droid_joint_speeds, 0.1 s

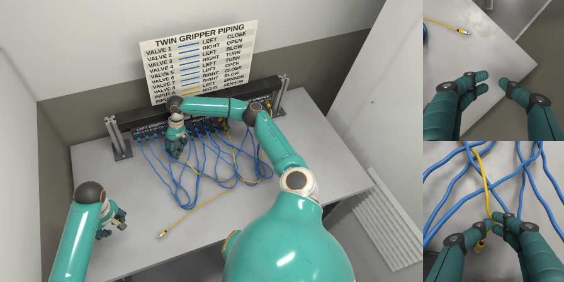R joints 94 62 -62 73 107 -90 -46, 570 -222 59, -17 30 -94, 22 94 26, 0, tips 0 -9 146, 12 5 148, -12 5 147. L joints 122 67 -77 99 108 -96 -30, 504 175 202, 1 0 -100, 0 100 0, 15, tips 0 17 146, 12 -16 146, -12 -15 147. Torso joints 408. Base. Camera 86 278 1128, 31 -49 -82, -83 -56 2

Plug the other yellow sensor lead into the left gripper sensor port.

[0.00, 0.00, 0.00, 0.00, 0.00, 0.00, 0.00, 1.00, 0.000, 0.000, 0.000, 0.000, 0.000, 0.000, 0.000, 0.000, 0.000, 0.00, 0.00, 0.00, 0.00, 0.00, 0.00, 0.00, 0.88, 0.000, 0.000, 0.000, 0.000, 0.000, 0.000, 0.000, 0.000, 0.000, 0.000, 0.000, 0.000, 0.00]
